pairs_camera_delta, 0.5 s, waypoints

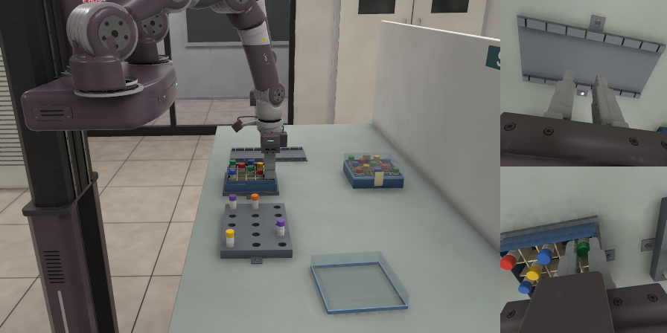R 54 17 1226, 1 93 36, 0 36 -93, 16. L 48 -138 1501, 1 94 35, 100 -1 0, 26. Base. Camera 510, -1 -93 -35

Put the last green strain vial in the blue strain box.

R: position x=+0 y=+3 z=+0 rotation rx=-0.1 ry=+0.0 rz=+0.0 grip=+17 | L: position x=+1 y=+0 z=+0 | base forward=+0 left=+0 turn_left=+0.0
